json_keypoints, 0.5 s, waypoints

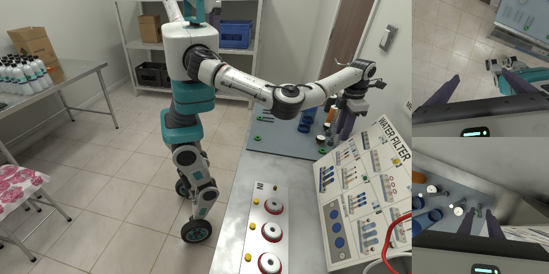R 570 -407 122, 9 -3 -100, -28 -96 0, 34. L 224 298 377, 0 0 -100, 0 -100 0, 128. Base. Camera -80 -976 633, 15 79 -59, 98 -20 -3
{"right": {"points": [559.2, -403.6, 241.6, 577.5, -380.9, 122.1, 562.4, -432.7, 122.2]}, "left": {"points": [223.5, 298.3, 496.7, 223.6, 224.2, 376.8, 223.6, 372.2, 376.7]}, "base": [0.0, 0.0, 0.000]}

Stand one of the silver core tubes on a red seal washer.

{"right": {"points": [558.0, -403.0, 236.7, 571.6, -396.5, 117.2, 566.0, -415.8, 117.2]}, "left": {"points": [223.4, 298.4, 496.7, 223.6, 224.3, 376.7, 223.5, 372.3, 376.7]}}
